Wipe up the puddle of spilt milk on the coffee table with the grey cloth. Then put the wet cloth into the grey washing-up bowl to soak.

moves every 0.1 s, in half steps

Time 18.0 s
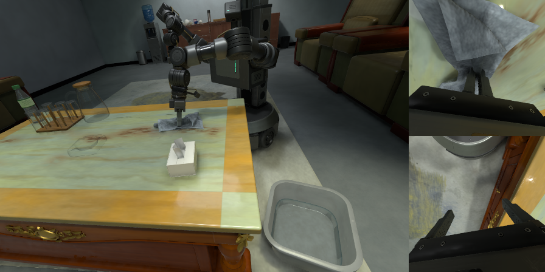C531 R447571561500600500533500406110e436483622 L457600442481598489519493402008e530524449

L442510475495500505500
L428510486493500507500
L425510492493498507500
L424510495494498509500
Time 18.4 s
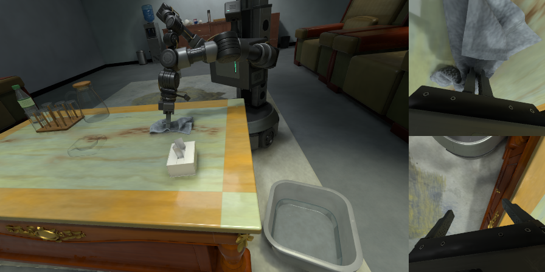C531 R447571561500600500533500406110e436483622 L443600439477596486520490402008e520526457

L424510495494500509500
L423510493495500507500
L423512491495500507500
L428512487494500509500
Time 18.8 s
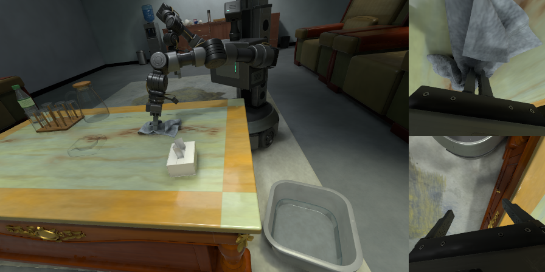C531 R447571561500600500533500406110e436483622 L428600437473595483520489403008e506532470

L458510474
L492510459
L532512465500498498500
L560512484501498494500
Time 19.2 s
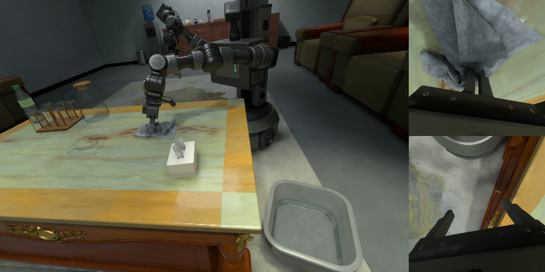C531 R447572561500600500533500406110e436483622 L428600431471594482521488403008e503537474

L575512499502500491500e576454412
L579512507504500491500e575458424
L579512509506500489500e566468442
L579512509506500489500
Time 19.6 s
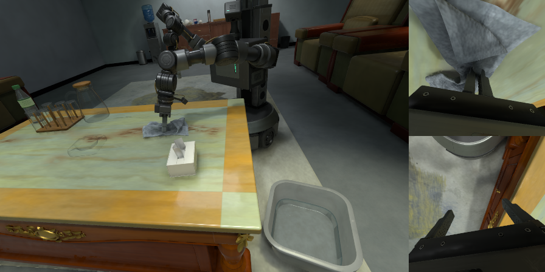C531 R447572561500600500533500406110e436483622 L443600432476596485520490402008e518529457

L579512509506500489500
L579508507504500491500
L576496502e564472463
L570478494496498499500e570454472
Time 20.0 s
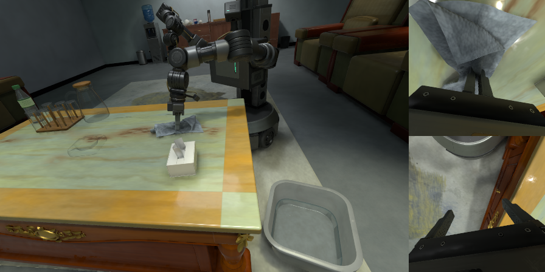C531 R447572561500600500533500406110e436483622 L459599433480597487519491402008e531526448

L559444480487496509500e581444476
L553418467481494518500e589444477
L554412455481492518500e590450480
L561422445484492513500e583458486
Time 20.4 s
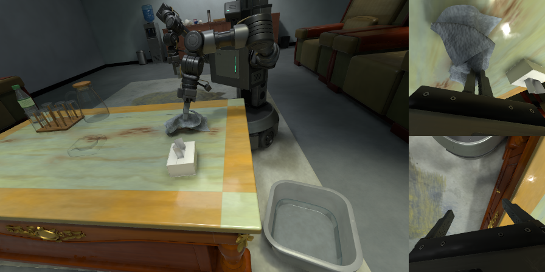C531 R447572561500600500533500406110e436483622 L470583425470592474525482405008e549515443

L567436438489494504500e572460494
L569452438491494498500e559466499
L557466448495494497500e543474502
L540480464497496496500e529486501
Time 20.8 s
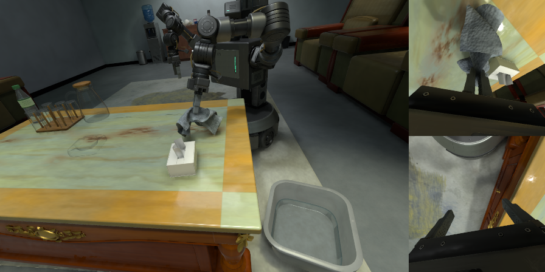C531 R447572561500600500533500406110e436483622 L483573414472591469528477407008e562509442

L521490482
hold
L502502500498498500500
hold
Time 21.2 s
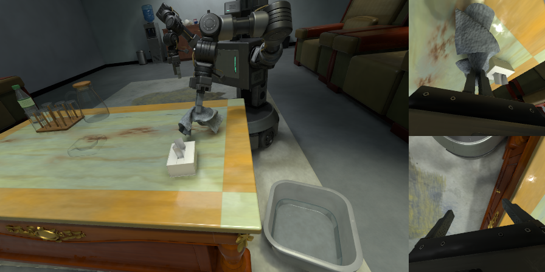C531 R447572561500600500533500406110e436483622 L485573412473591468529476407008e564509442

hold
hold
hold
hold
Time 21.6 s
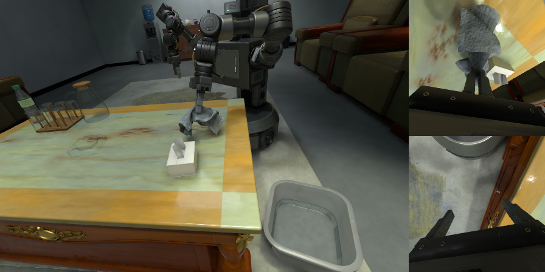C531 R447572561500600500533500406110e436483622 L485573412472591468529476407008e564509442

hold
hold
hold
hold
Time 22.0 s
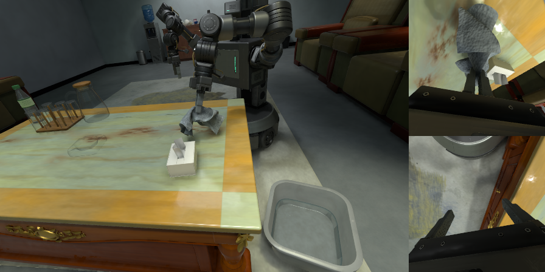C531 R447572561500600500533500406110e436483622 L485573412472591468529476407008e564509442

hold
hold
hold
hold
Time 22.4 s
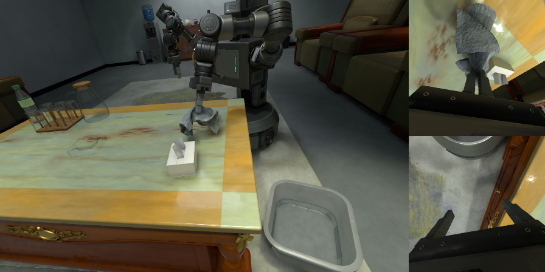C531 R447572561500600500533500406110e436483622 L485573412472591468529476407008e564509442

hold
hold
hold
hold
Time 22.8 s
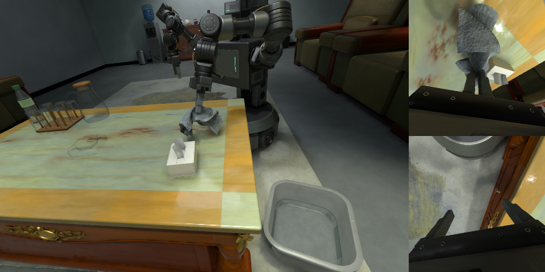C531 R447572561500600500533500406110e436483622 L485573412472591468529476407008e564509442

hold
hold
hold
hold
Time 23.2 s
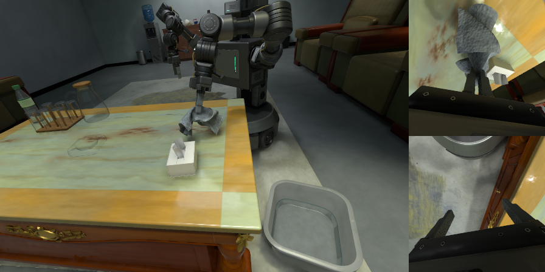C531 R447572561500600500533500406110e436483622 L485573412472591468529476407008e564509442

hold
hold
hold
hold
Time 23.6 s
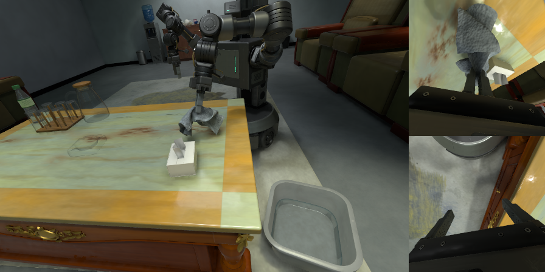C531 R447572561500600500533500406110e436483622 L485573412472591468529476407008e564509442

hold
hold
hold
hold
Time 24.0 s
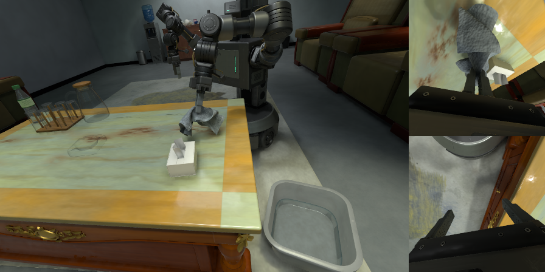C531 R447572561500600500533500406110e436483622 L485573412472591468529476407008e564509442

hold
hold
hold
hold
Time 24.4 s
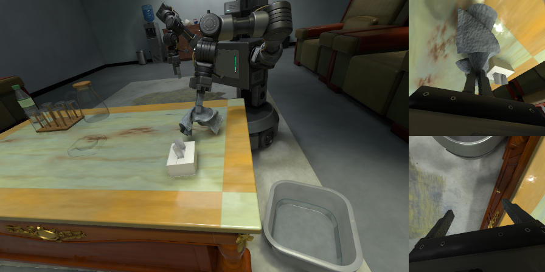C531 R447572561500600500533500406110e436483622 L485573412472591468529476407008e564509442

L518502488498498498500
L542502475497496496500
L570504460497494496500e551498492
L586504451497494494500e565490498
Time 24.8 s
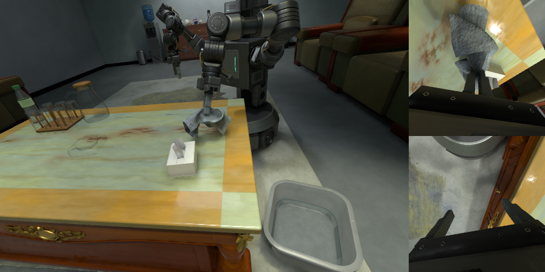C531 R447572561500600500533500406110e436483622 L495573406475591466531474409008e570509440

L597504444497492494500e569490499
L599504444497492493500e567500497
L603506441497492493500e567506497
L603506441497492493500
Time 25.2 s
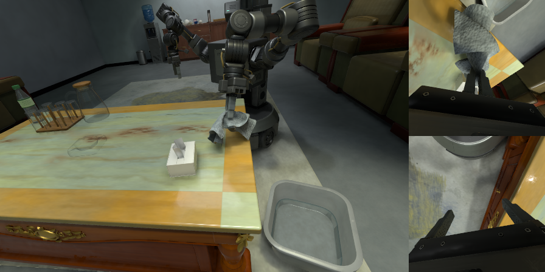C531 R447572561500600500533500406110e436483622 L516574394481591463534471411008e584510439

L603504441497492493500
L601504442497492493500
L601508442497492493500
L601512444495492493500e551514502
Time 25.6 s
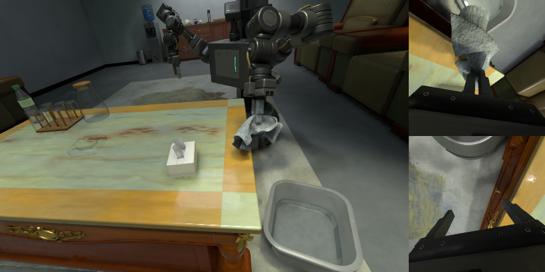C531 R447572561500600500533500406110e436483622 L537575382488591461537468413008e597514438

L600524448495490493500
L596538451495490493500
L591558456497492493500
L583572464497494494500
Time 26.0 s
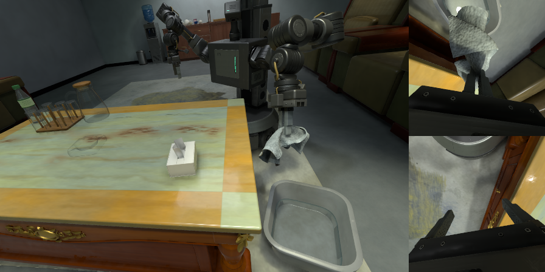C531 R447572561500600500533500406110e436483622 L557584372494591458540464416008e607521438

L568586474497496496500
L560598482498496498500e544572494
L551604488498496498500e540580494
L549606490497496496500e535568499
